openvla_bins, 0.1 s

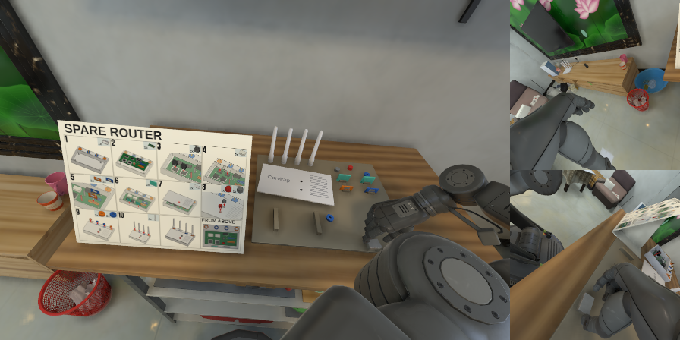R 322 183 546, -7 71 70, -99 2 -12, 27, tips 15 18 124, 15 76 125, 6 43 74, -10 41 66, -21 40 59. L -497 229 13, -7 70 71, 75 50 -43, 96, tips 15 12 123, 21 -106 124, 4 -106 125, -13 -107 122, -28 -104 102. Base. Head -39 40. Camera 532, 7 -71 -70

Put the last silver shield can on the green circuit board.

128 130 130 128 128 128 72 128 128 128 128 128 128 128 128 128 128 128 128 128 128 128 128 128 128 128 128 128 255 128 128 128 128 128 128 128 128 128 128 128 128 128 128 128 128 128 128 128 128
